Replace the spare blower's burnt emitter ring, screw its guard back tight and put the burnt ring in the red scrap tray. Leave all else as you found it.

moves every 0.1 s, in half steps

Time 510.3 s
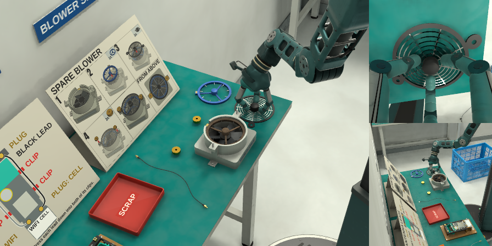C543 R536759541500600500596500529038t500473652i524514652m477514652e569676488

Ri500500501
hold
Ri499499500m500500501
hold
Rt500500501m501500500
hold
R500496500i499499500m502499500
R500482500t500505498i493496498m507496498
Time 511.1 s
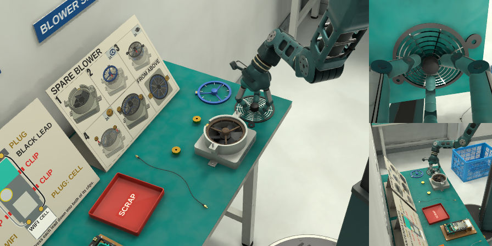C543 R536759541500600500596500529038t500473653i524514652m477514652e569676488

R500466500t500510496i487492495m514492495
R500452502t500500501i500500501m499500500
R500444500t500496502m495503502
R496442498500502500500
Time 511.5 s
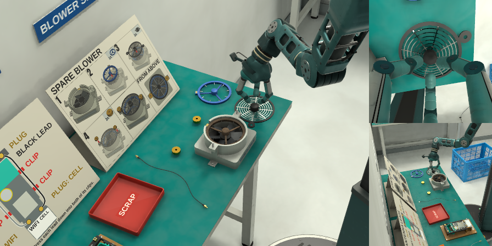C543 R536749542500600500596500529029t500476652i519511652m481511651e570677484

R492444492500504500500
R490446484500506500500
R488450476500508500500
R482458468500510500500
